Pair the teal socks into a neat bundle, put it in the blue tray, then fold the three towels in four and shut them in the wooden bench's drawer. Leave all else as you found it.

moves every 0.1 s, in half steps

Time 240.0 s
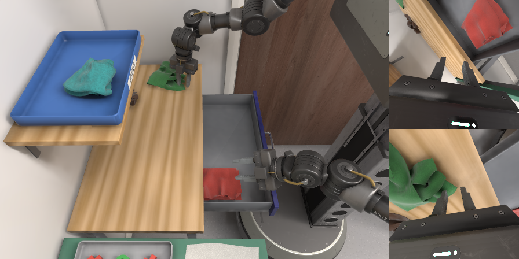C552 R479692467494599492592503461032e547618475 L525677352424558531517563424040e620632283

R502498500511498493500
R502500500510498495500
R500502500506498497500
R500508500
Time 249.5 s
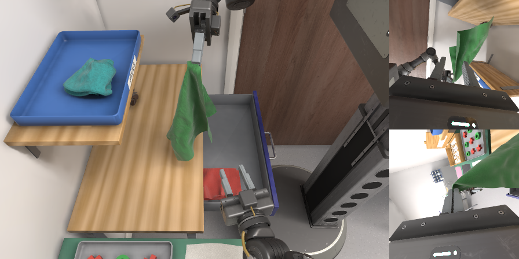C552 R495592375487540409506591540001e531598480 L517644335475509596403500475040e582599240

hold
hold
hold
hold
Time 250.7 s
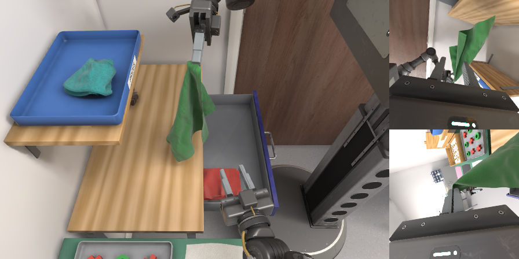C552 R495592375487540410506591540001e531598480 L517644335475509596403500475040e582599240

hold
hold
hold
hold
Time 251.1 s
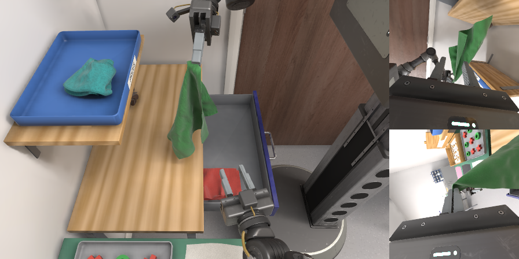C552 R495592375487540410506591540001e531598480 L517644335475509596403500475040e582599240

hold
hold
hold
hold
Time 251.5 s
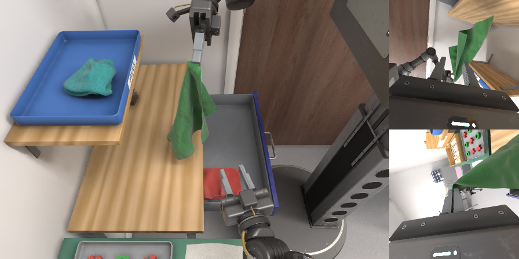C552 R495592375487540410506591540001e531598480 L517644335475509596403500475040e582599240

hold
hold
hold
hold
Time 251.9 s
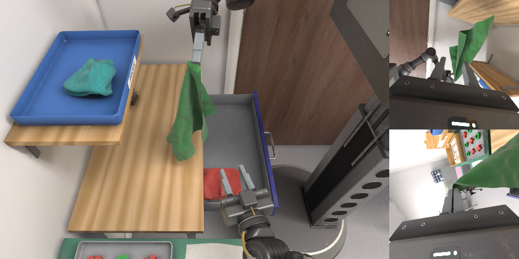C552 R495592375487540410506591540001e531598480 L517644335475509596403500475040e582599240

hold
hold
hold
hold
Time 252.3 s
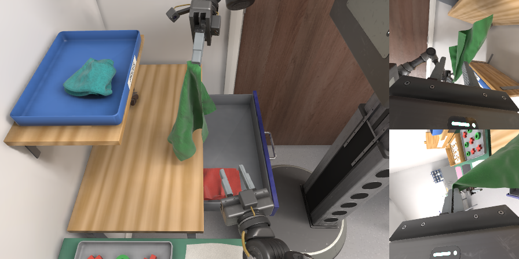C552 R495592375487540410506591540001e531598480 L517644335475509596403500475040e582599240

hold
hold
hold
hold
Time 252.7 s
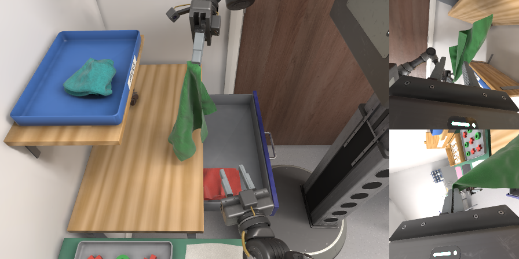C552 R495592375487540410506591540001e531598480 L517644335475509596403500475040e582599240

hold
hold
hold
hold
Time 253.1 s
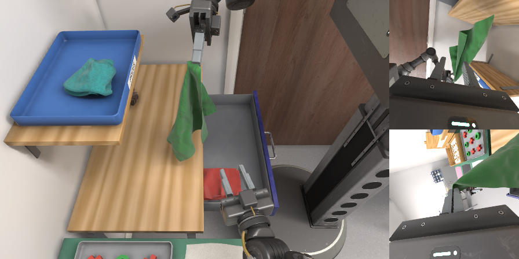C552 R495592375487540410506591540001e531598480 L517644335475509596403500475040e582599240

hold
hold
hold
hold
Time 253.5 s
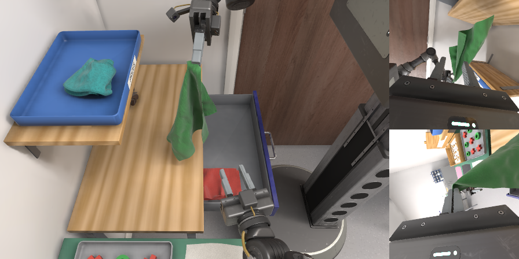C552 R495592375487540410506591540001e531598480 L517644335475509596403500475040e582599240

hold
hold
hold
L498502502500502500500
L497504506500506500500
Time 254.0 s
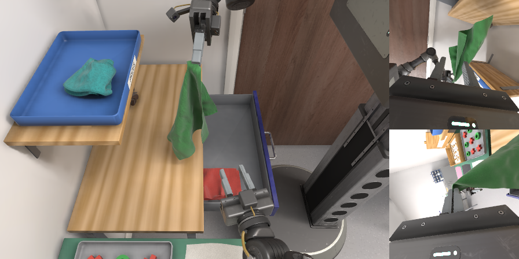C552 R495592375487540410506591540001e531598480 L517644335475509596403500475040e582599241

L491508511502508500500
L486510516502508500500
L482512520502508500500
L482514522500510500500
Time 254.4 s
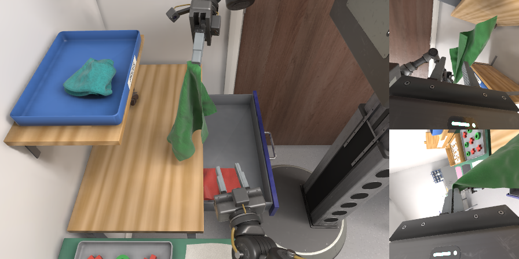C552 R495592375487540410506591540001e531598480 L515646337481508598402500481040e577602244

L479516524502510500500
L475518527502510502500
L475520529502510500500
L475520531500512500500
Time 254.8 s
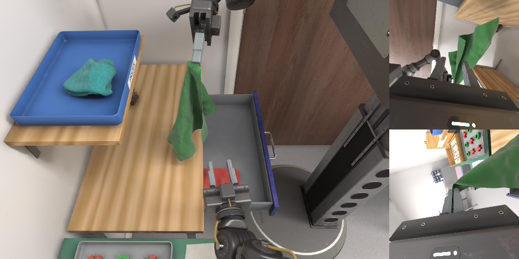C552 R495592375487540410506591540001e531598480 L510650343488506599401500488040e567606251

L475520529500512500500
L475520527502510500500
L477518527502510500500
L481516524500510502500
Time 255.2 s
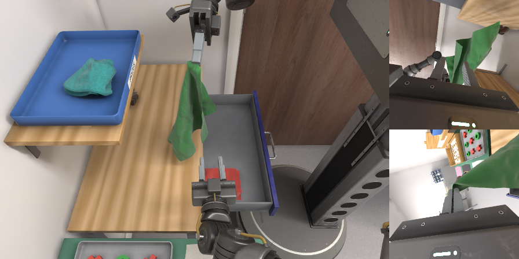C552 R495592375487540410506591540001e531598480 L504655350497504600400500497040e557608260

L482514520500508502500
L486512518500508500500
L489508513500508500500
L493504509500506500500
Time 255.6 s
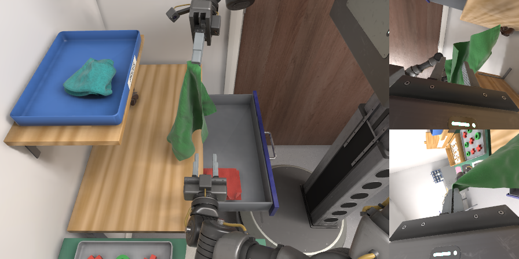C552 R495592375487540410506591540001e531598480 L501657353503504600400500503040e549608267

L496502502
hold
hold
hold
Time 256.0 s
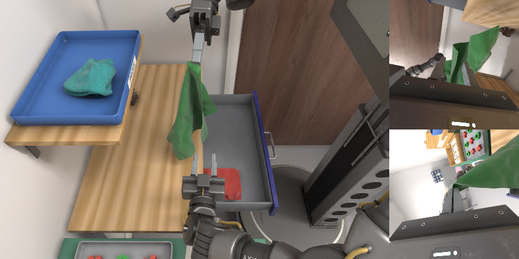C552 R495592375487540410506591540001e531598480 L500657354505504600400500505040e547607268

L500500504
L501500510
L500500520502502500500
L501500526
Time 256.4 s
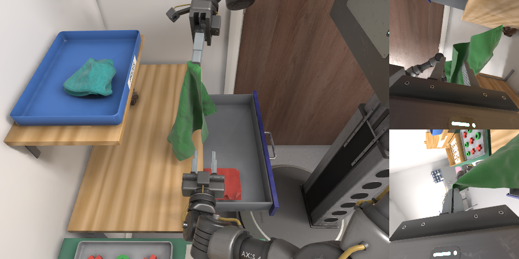C552 R495592375487540410506591540001e531598480 L500657356505503600400500505040e547608269

L499500530500502500500
L500500536
L500500538
L502500538500502500500
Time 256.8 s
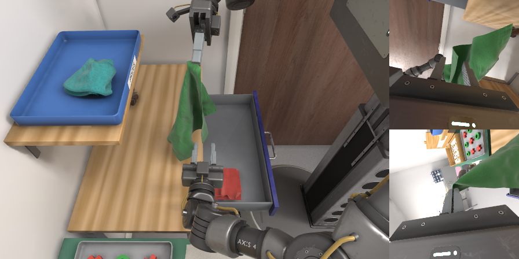C552 R495592375487540410506591540001e531598480 L500658364506503600400500506040e546610273

L502500538
L500500538500502500497
L500500534
L499500526
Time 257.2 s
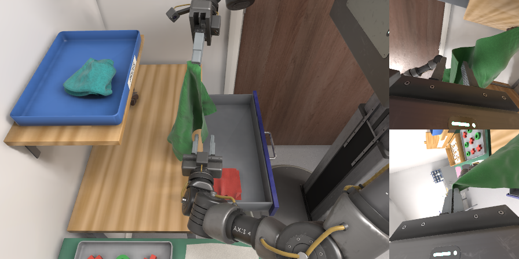C552 R495592375487540410506591540001e531598480 L500658372508503600400500508037e544611278

L500500520
L502500514500502500500
hold
hold
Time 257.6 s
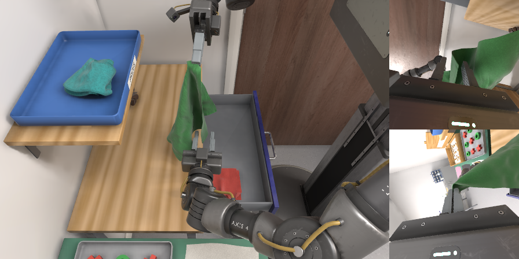C552 R495592375487540410506591540001e531598480 L501658374508503600400500508037e543612280

hold
L500500500500500500494
hold
hold
hold
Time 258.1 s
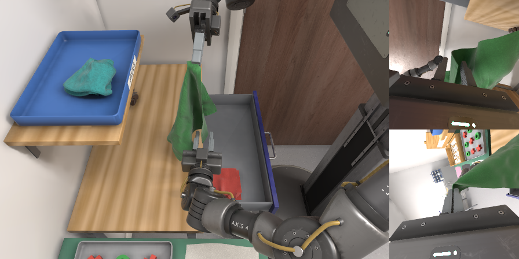C552 R495592375487540410506591540001e531598480 L501658374508503600400500508031e543612280

L500498500500500500494
hold
hold
hold
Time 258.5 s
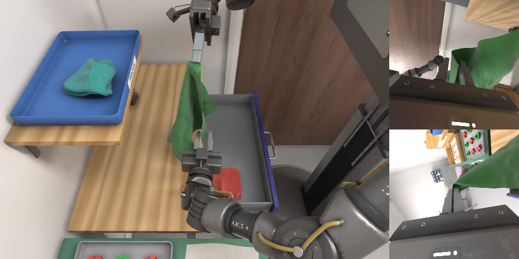C552 R495592375487540410506591540001e531598480 L500657374508503600400500508025e543612280

L498500500500500500493
hold
hold
hold
L500498500500500500494
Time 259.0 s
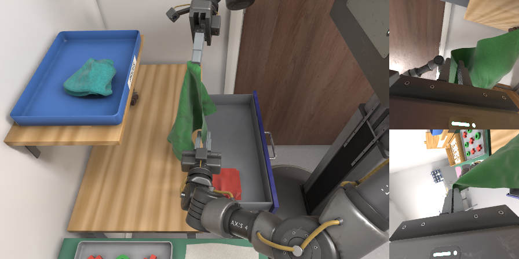C552 R495592375487540409506591540001e531598480 L500658374508503600400500508018e543612280

hold
hold
hold
L500500500500500500496
